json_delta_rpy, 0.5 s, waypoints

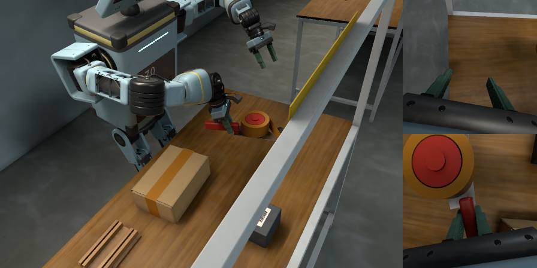R 421 5 168, 30 11 -95, 35 -94 0, 22. L 403 391 253, 53 -14 -84, -26 -97 0, 70. Base. Camera 919 -819 967, -47 60 -65, 83 54 -10

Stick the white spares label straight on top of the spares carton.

{"right": {"position": {"x": 0.3, "y": -1.5, "z": -78.5}, "rotation": {"roll": 0.4, "pitch": -0.5, "yaw": 0.0}, "grip": 0.00}, "left": {"position": {"x": -0.3, "y": -0.3, "z": 0.3}}, "base": {"forward": 0.2, "left": -0.4, "turn_left": 0.0}}
